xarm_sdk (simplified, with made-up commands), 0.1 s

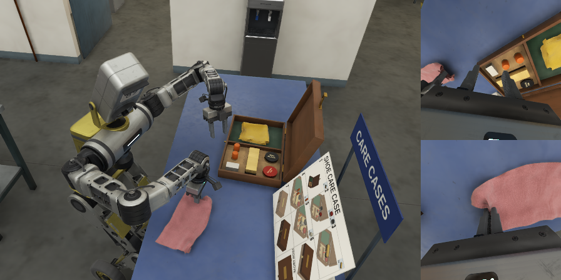R 396 -16 33, 0 -2 -100, 6 -100 2, 4. L 363 245 162, 16 -12 -98, 57 82 0, 50. Base. Camera 744 -717 1037, -30 69 -66, 91 42 3
right.set_servo_cartesian([395.6, -15.7, 33.3, 178.8, 0.2, 3.6])
right.set_gripper_position(29)
left.set_servo_cartesian([362.8, 245.4, 161.9, -179.9, 11.6, 145.5])
left.set_gripper_position(386)
base.move(0.0, 0.0, 0.0)

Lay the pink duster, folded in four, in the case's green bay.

right.set_servo_cartesian([397.1, -27.8, 62.3, 179.3, 0.0, 3.6])
right.set_gripper_position(0)
left.set_servo_cartesian([362.7, 245.4, 161.8, -179.9, 11.6, 145.5])
